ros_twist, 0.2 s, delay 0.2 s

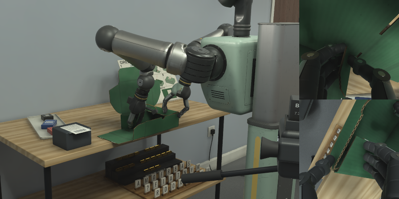R 434 -45 837, 29 18 -94, 75 56 34, 52, tips 0 -36 145, 23 34 147, 0 34 146, -23 34 147. L 526 138 786, 36 5 -93, -41 90 -12, 0, tips 0 5 143, 23 -13 145, 0 -10 146, -23 -8 147. Base. Camera -769 1263 1302, 70 -68 -22, -69 -72 1

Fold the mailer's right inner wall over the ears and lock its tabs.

right_twist: {linear: {x: 0.007, y: 0.002, z: 0.005}, angular: {x: 0.00, y: 0.00, z: 0.00}}
right_gripper: {position: 0.051}
right_thumb: {thumb_x: 0.000, thumb_y: 0.000, thumb_z: 0.000}
right_index: {index_x: 0.000, index_y: 0.000, index_z: 0.000}
right_middle: {middle_x: 0.000, middle_y: 0.000, middle_z: 0.000}
right_ring: {ring_x: 0.000, ring_y: 0.000, ring_z: 0.000}
left_twist: {linear: {x: 0.000, y: 0.000, z: 0.000}, angular: {x: 0.00, y: 0.00, z: 0.00}}
left_gripper: {position: 0.000}
left_thumb: {thumb_x: 0.000, thumb_y: 0.000, thumb_z: 0.000}
left_index: {index_x: 0.000, index_y: 0.000, index_z: 0.000}
left_middle: {middle_x: 0.000, middle_y: 0.000, middle_z: 0.000}
left_ring: {ring_x: 0.000, ring_y: 0.000, ring_z: 0.000}
cmd_vel: {linear: {x: 0.000, y: 0.000}, angular: {z: 0.00}}
